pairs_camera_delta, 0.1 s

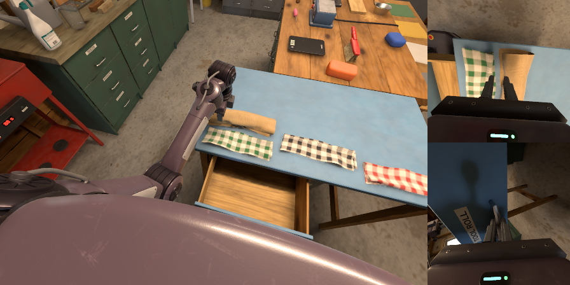R 135 356 674, -6 -59 80, -11 80 59, 10. L 30 -109 706, 2 46 89, 27 -86 44, 20. Base. Camera 1517, 0 -52 -86

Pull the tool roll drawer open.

R: position x=-4 y=+11 z=-7 rotation rx=-0.3 ry=-0.2 rz=+0.0 grip=-10 | L: position x=+0 y=+0 z=-1 rotation rx=+0.1 ry=+0.0 rz=+0.0 | base forward=+0 left=+0 turn_left=+0.0
